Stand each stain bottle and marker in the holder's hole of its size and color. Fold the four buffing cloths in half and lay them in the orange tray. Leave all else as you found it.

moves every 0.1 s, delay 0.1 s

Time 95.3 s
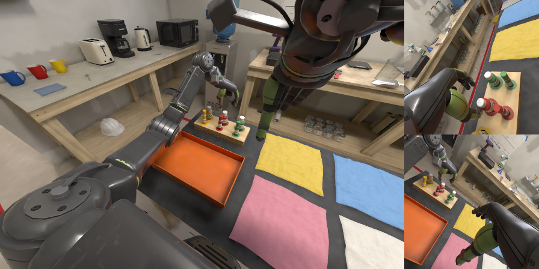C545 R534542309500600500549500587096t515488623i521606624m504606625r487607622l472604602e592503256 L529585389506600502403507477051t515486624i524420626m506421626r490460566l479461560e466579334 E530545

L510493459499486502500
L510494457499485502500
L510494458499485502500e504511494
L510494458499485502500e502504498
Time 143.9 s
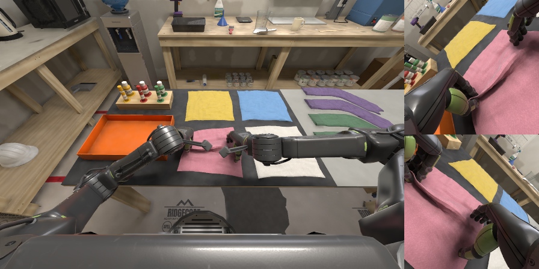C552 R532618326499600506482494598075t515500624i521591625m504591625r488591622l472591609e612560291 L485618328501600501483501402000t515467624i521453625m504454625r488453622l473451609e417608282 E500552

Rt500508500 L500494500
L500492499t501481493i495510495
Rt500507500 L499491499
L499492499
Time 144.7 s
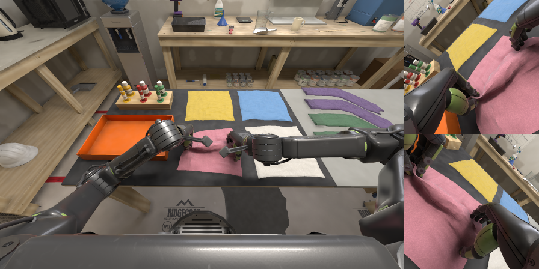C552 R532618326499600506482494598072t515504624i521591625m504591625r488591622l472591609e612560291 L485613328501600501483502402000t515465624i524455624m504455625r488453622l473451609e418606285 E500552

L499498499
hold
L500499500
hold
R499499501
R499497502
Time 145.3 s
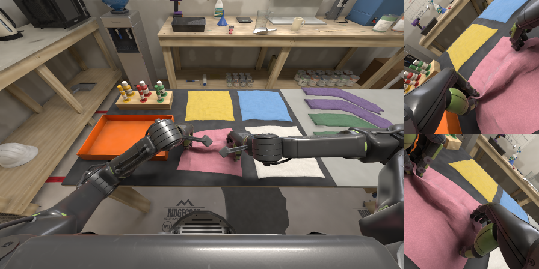C552 R532618326499600506482494598072t515504625i521591625m504591625r488591622l472591609e612560291 L485613328501600501483501402000t515465624i524455624m504455625r488453622l473451609e418606285 E500552

R499494503499499500500t500503500
R499490503498498500500t500498500
R497490505497497499500t500496500
R493494506497496499500t500496500
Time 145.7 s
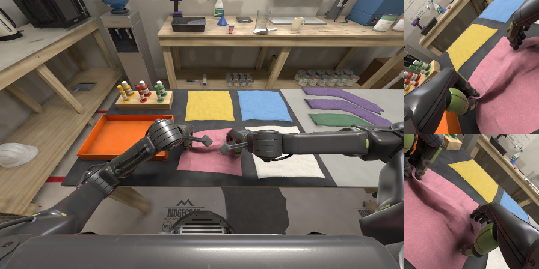C552 R531616327499600504481496598068t515507625i521591625m504591625r488591622l472591609e612558291 L485613328501600501483501402000t515465624i524455624m504455625r488453622l473451609e418606285 E500552

R492497506498496500500
R494499505499497500500
R497499502
R498499500
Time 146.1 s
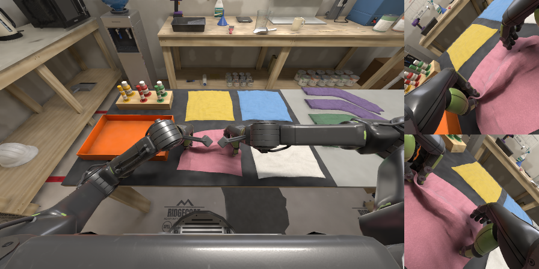C552 R529615330500600501476499597072t515504625i521591625m504591625r488591622l472591609e611557293 L485613328501600501483501402000t515465624i524455624m504455625r488453622l473451609e418606285 E500552

hold
hold
Rt500499500i500498500m500499500r500499500l500499500
Rt500502500i500495500m500495500r500495500l500495501
R500500499i500495500l500495500
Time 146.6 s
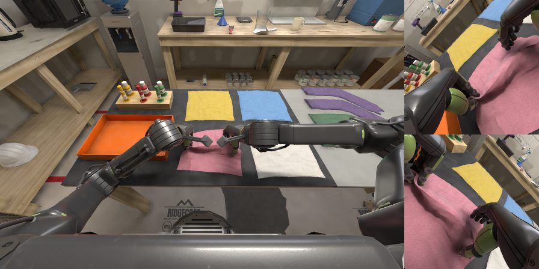C552 R528615330500600501476499597072t515503625i521590625m504590625r488591622l473589609e610557294 L485613328501600501483501402000t515465624i524455624m504455625r488453622l473451609e418606285 E500552

R500501499i500495500m500495500r500495500l499499499
R500502499t500502500m500497500r500497500l499502499
R499502499t500502500l499503498
R499502499t500502500l499507498
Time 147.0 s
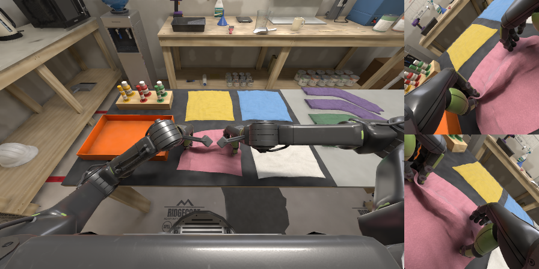C552 R529616330500600501476499597064t515506625i521584625m504584625r488585622l473583611e610557294 L485613328501600501483501402000t515465624i524455624m504455625r488453622l473451609e418606285 E500552

Rt500503500l499508498
R500500499
Rt500499500i500499500r500497500
Rt500503500i500496500m500498500r500493500
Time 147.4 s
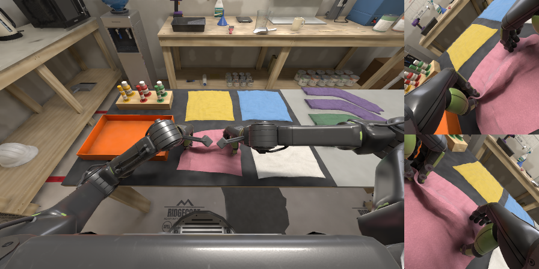C552 R529617330500600501476499597061t515509625i521584625m504584625r488584622l472590609e610558294 L485613328501600501483501402000t515465624i524455624m504455625r488453622l473451609e418606285 E500552

R499499499t500506500i500495500m500497500
hold
Rt500506500i500496500m500496500r500497500
Rt500505499i500496499m500496499r500496500
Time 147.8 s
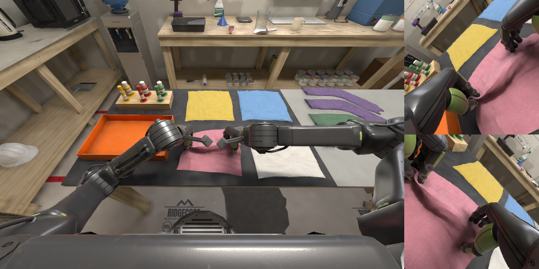C552 R529617330500600501476499597052t515513625i521579625m504581625r488578622l472590609e610558294 L485613328501600501483501402000t515465624i524455624m504455625r488453622l473451609e418606285 E500552

Ri500496500m500496500r500495500
R499500500t500501499i500497500m500496500r500495500
R499501500r500496500
R500502500i500498500m500497500r500497500
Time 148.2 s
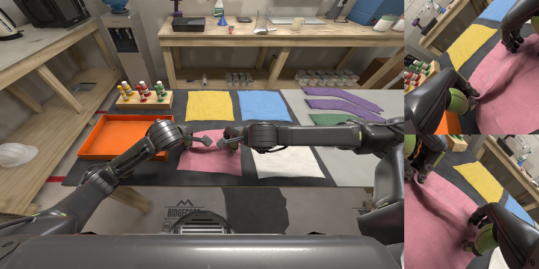C552 R528617330500600501476499597043t515517624i521575625m504576625r488572622l472590609e610558294 L485613328501600501483501402000t515465624i524455624m504455625r488453622l473451609e418606285 E500552

R500503500r500497500
R500503501
R499502501
R499501500
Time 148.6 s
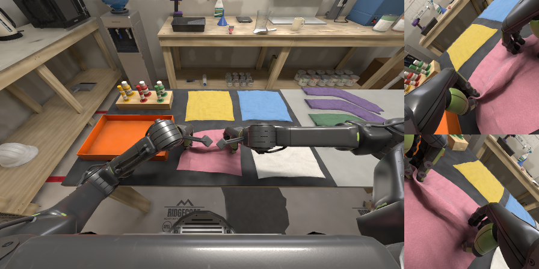C552 R529618331500600501476499597042t515517624i521573625m504574625r488569622l472590609e610558294 L485613328501600501483501402000t515465624i524455624m504455625r488453622l473451609e418606285 E500552

hold
R500500499
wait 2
Rt500503500i500498500m500499500
Rt500506500i500497500m500498500
Ri500497500r500499500
Rt500506500i500497500m500497500
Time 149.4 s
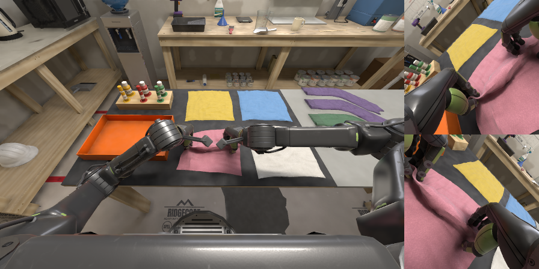C552 R528619331500600501475499597040t515518624i521571625m504573625r488569622l472590609e610559294 L485613328501600501483501402000t515465624i524455624m504455625r488453622l473451609e418606285 E500552

Rt500506500i500497500m500497500r500498500
Rm500496500r500498500
Rt500506499i500497499r500497500
Rt500506499i500497500m500497500r500497500
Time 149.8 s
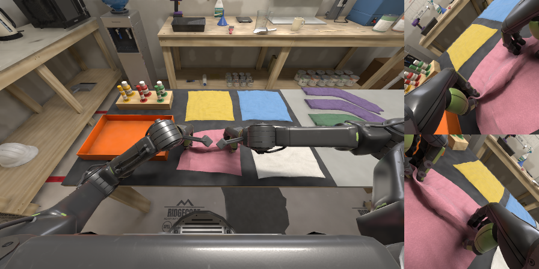C552 R528619331500600500475500597033t515522624i521568625m504570625r488567622l472590609e610559294 L485613328501600501483502402000t515465624i524455624m504455625r488453622l473451609e418606285 E500552

Rt500506499m500497500r500497500
Ri500498500
Rt500503500i500498500m500497500r500498500
Ri500498500r500498500
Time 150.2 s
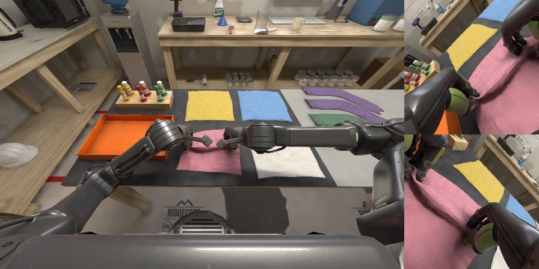C552 R528619331500600501475499597023t515528623i521564625m504567625r488563622l472590609e610559294 L485613328501600501483501402000t515465624i524455624m504455625r488453622l473451609e418606285 E500552

Rt500502500i500498500
Rt500502500i500497500m500497500r500498500
Rt500502500m500496500r500498500
Rt500502500r500498500
Rt500502499i500498499m500496499r500497500
Rt500503499i500498499m500496499
hold
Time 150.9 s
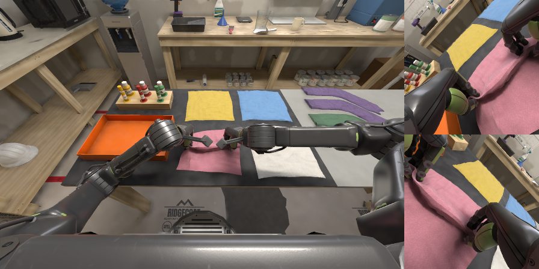C552 R529619331500600501475499597016t516531623i521561625m504564625r488559622l472590609e610559294 L485613328501600501483501402000t515465624i524455624m504455625r488453622l473451609e418606285 E500552

Rt500501500i500499500
hold
hold
Ri500499500r500499500
Rt500501500
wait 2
Rm500498500
hold
Ri500499500
Rr500499500
Rt500501500
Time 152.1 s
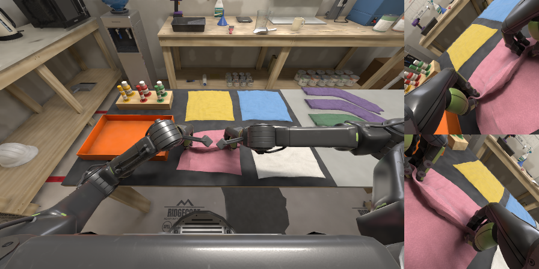C552 R529619331500600501476499597010t516534623i521558624m504561625r488556622l472590609e610559294 L485613328501600501483501402000t515465624i524455624m504455625r488453622l473451609e418606285 E500552

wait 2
Ri500499500m500498500
Rt500506498i500496499m500497499
Rt501513496i500493498m500495499r499499500l500499500
Rt501514495i500492497m500495498
Rt501511496r500498500
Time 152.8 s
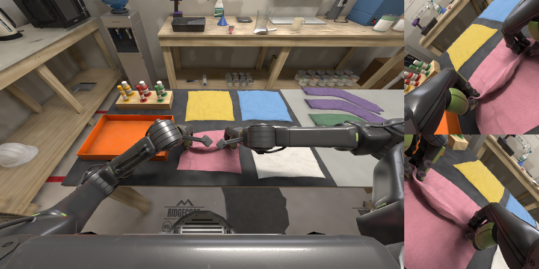C552 R529619331500600501476499597000t516541621i521555624m504557624r488556622l472589609e610559294 L485613328501600501483501402000t515465624i524455624m504455625r488453622l473451609e418606285 E500552

Ri499493497m500497499l501498500
Rt501509497i499493498
Rr500499500
Rt501510496i500492497l500499500
Rm500497499r500498500l500499500
hold
Rl500499500
Rl500499500
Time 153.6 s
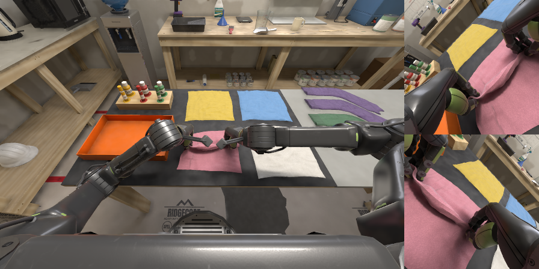C552 R529619331500600501476499597000t516542621i521555624m504555624r488552622l473586609e610559294 L485613328501600501483501402000t515465624i524455624m504455625r488453622l473451609e418606285 E500552

R499497499i499491497m500497499 L499497499
R500494499l500499500 L499494499
R500490499t501511496 L500491500
R500487499m500497499l500499500 L500488500
R499482498l500499500 L499484500
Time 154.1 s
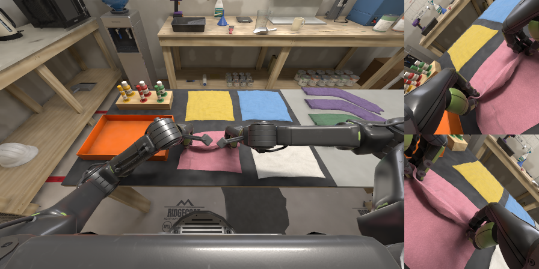C552 R529616331500600501476499597000t516542621i520555624m504555624r488552622l473584609e610557294 L485611328501600501483501401000t515465624i524455624m504455625r488453622l473451609e419605287 E500552

R499479498i500490497m500496499r500499500 L499481501
R500478498l500499500 L499480502e502486517
R500477499t501512495i500490496e501484500 L499480504e497480520
R500477500t501513495i500490496m501496499r500499500l500499500 L499481506e494477519
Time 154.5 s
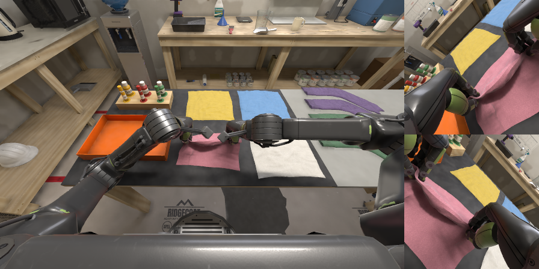C552 R529608331499600501476499597000t516541622i520555625m504554624r488551622l473583609e611553294 L485604329501600502483502402000t515465624i524455624m504455625r488453622l473451609e420601291 E500552

R499477503 L498482508e494476515
R500479505l500499500 L499483509e494476514
R500479508i499489496m500496498r500499500 L499483510e494476513
R500481510 L499485512e493477511
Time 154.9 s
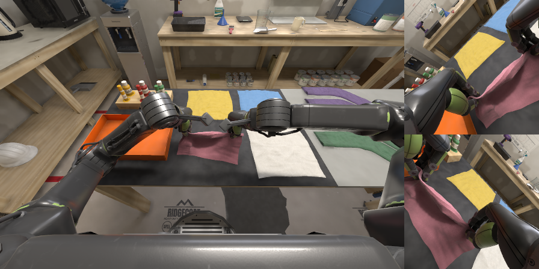C552 R529599332499600501476499597000t517542622i521555625m505554625r488551622l473582609e611547294 L485596332500600501483501402000t515465624i524455624m504455625r488453622l473451609e418591298 E500552

R499482511l500499500 L499485513e493476510
R499483513t500514495 L499486513e494477509
R499483514m500496498 L500486513e494476509
R500484514l500499500 L500486512e494476508
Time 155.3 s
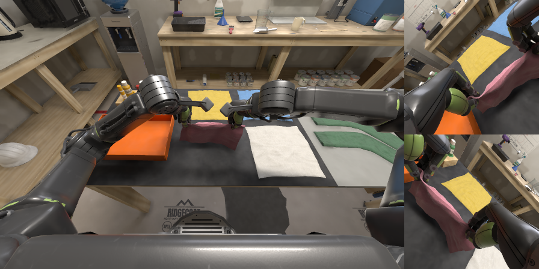C552 R529591337499600500476499597000t517541622i521555625m504553624r488550622l473581609e610543294 L485590338500600501483501402000t515465624i524455624m504455625r488453622l473451609e415581303 E500552

R500484514t500514494i499488495m500495498r500499500 L499485513e496476507
R500484515 L499485513e499482505
R499484514l500499500 L499486512
R499486512 L500488511
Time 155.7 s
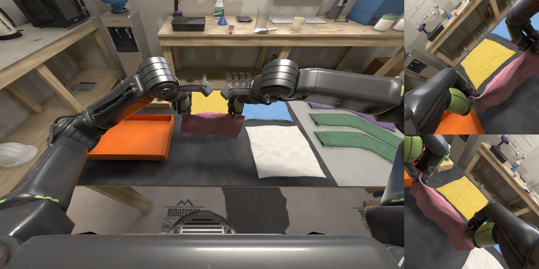C552 R529585344499600500476500597000t517542622i522555625m504553625r488549622l472580609e608540295 L485584344500600501483501402000t515465624i524455624m504455625r488453622l473451609e413571306 E500552

R500489509 L500491508
R500492506l500499500 L500492505
R500494504 L499494503
Rl500499500 L499497501
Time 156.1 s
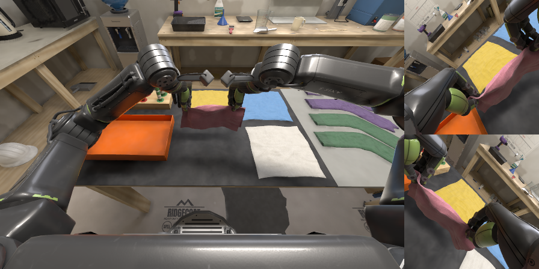C552 R529580348499600500476500597000t517542622i522555625m504553625r488549622l472579609e607538296 L485580348500600501482501402000t515465624i524455624m504455625r488453622l473451609e415568307 E500552

Rl500499500
hold
Rl500499500
Rl500499500
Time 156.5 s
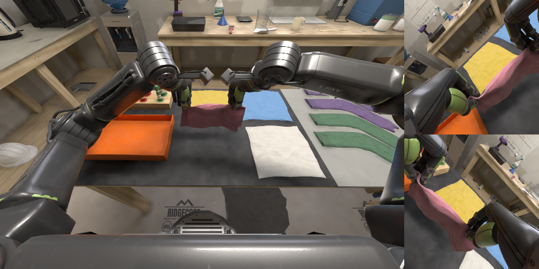C552 R529580349499600500476499597000t517542622i522555625m504553625r488549622l472578609e607538297 L485580349500600501482501402000t515465624i524455624m504455625r488453622l473451609e415568307 E500552

hold
Rl500499500
Rl500499500
R499499500 L499499500
R496498501500499499500l500499500 L496498501
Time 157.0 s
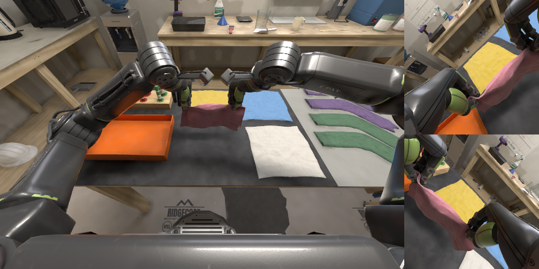C552 R529580349499600500476499597000t517542622i522555625m504553625r488549622l472577609e606538297 L485580349500600501482501402000t515465624i524455624m504455625r488453622l473451609e415568307 E500552

R493498502l500499500 L493498502
R488498504500498500500 L488498504
R484497506500497500500l500499500 L484497506
R480496509500497500500l500499500 L480496509
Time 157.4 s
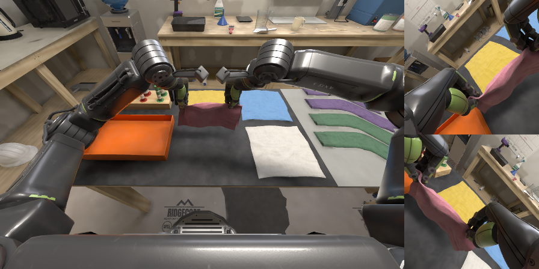C552 R525579351500600500473500596000t517542622i522555625m504553625r488549622l472576609e604538299 L481579350500600501482501402000t515465624i524455624m504455625r488453622l473451609e412568306 E500552

R476496511501496500500 L476496511
R475496511501496500500l500498500 L475496511
R475496510500496501500 L475496511
R476495510500496501500 L476496511
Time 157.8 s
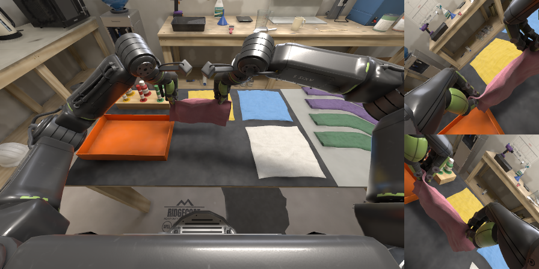C552 R515578356500600500468500595000t517542622i522555625m504553625r488549622l472574609e596537304 L471578355500600501482501402000t515465624i524455624m504455625r488453622l473451609e407568303 E500552

R476496511501496500500l501498500 L476496511
R476496511501496500500 L476495510
R477496510500496500500 L477496510
R481496508500497500500l500499500 L480497509
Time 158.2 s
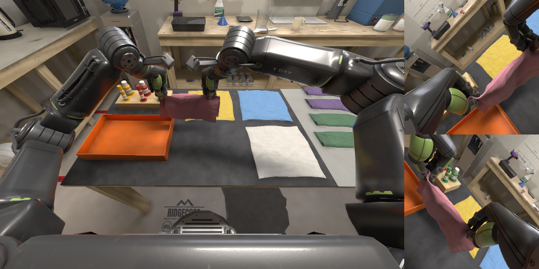C552 R505577361500600500462500593000t517542622i522555625m504553625r488549622l473572609e587536309 L461577360501600501482501402000t515465624i524455624m504455625r488453622l473451609e401567300 E500552

R485497506501498500500 L485497507
R490498504 L490497504
R494498502500499501500l500499500 L495497502
Rr500499500 L498498500
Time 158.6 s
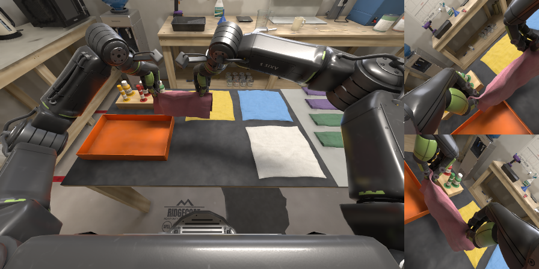C552 R499576363500600501460499591000t517542622i522555625m504553625r488549622l473572609e580536312 L455576363501600501482501402000t515465624i524455624m504455625r488453622l473451609e398566298 E500552

hold
R501499499l500499500
Rt500514494
hold
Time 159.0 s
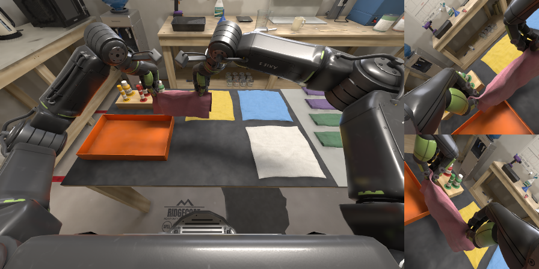C552 R498576364499600500459499591000t517542622i522555625m504553625r488548622l472571609e579536312 L454576364501600501482501402000t515465624i524455624m504455625r488453622l473451609e398566297 E500552

Ri498487495l500499500
R502499499 L502499499
Ri499487495l500499500
Rl500499500
hold
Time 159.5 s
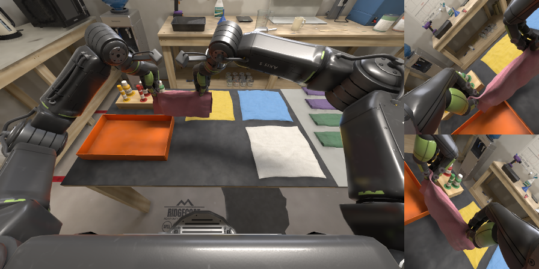C552 R498576364499600500459499591000t517542622i521555626m504552624r488548622l472569609e580536312 L454576364501600501482501402000t515465624i524455624m504455625r488453622l473451609e398566298 E500552

Rt500515494l500499500
Rl500499500
Rm501496498 B500503500
Rl500499500 B500512500
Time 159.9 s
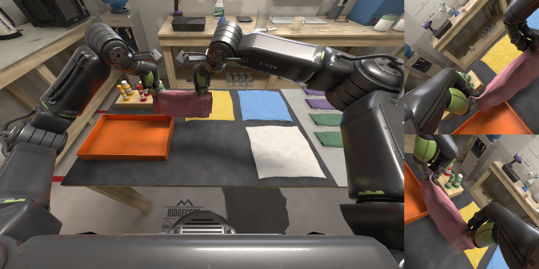C552 R498576364499600500459499591000t517542622i521555626m504552624r488548622l472569609e580536312 L454576364501600501482501402000t515465624i524455624m504455625r488453622l473451609e398566298 E500552

Rl500499500 B500525500
Rm500495498 B500537500
Rl500499500 B500546501
Rl500499500 B500553501
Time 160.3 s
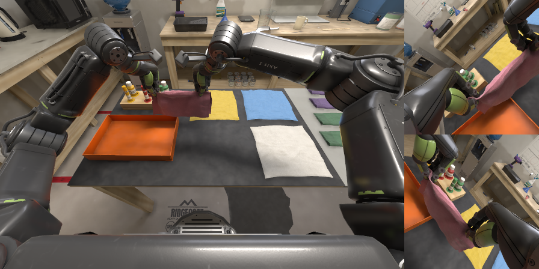C552 R498576364499600500459499591000t517542622i521555626m504552624r488548622l472567609e575536312 L453576364500600501482501402000t515465624i524455624m504455625r488453622l473451609e393566297 E500552

Ri499486495 B500557501
Rl501498500 B500557500
Rr500499500 B500554500
B500550500
